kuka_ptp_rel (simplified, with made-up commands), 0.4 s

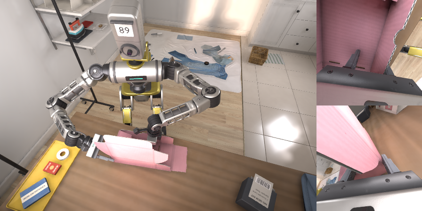R joints 48 57 -53 104 -57 47 -37, 463 -111 69, 19 90 -38, 87 -34 -37, 70. L joints 100 32 -106 109 -82 71 -27, 395 70 15, -2 -13 -99, -98 19 0, 53. Torso joints 246. Base. Camera 834 91 850, -65 3 -76, 5 100 0

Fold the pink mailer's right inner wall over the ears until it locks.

R: PTP_REL {A1 7.85, A2 3.16, A3 -7.94, A4 6.69, A5 -17.74, A6 -4.65, A7 28.43}
R: GRIP(67.2)
L: GRIP(53.9)
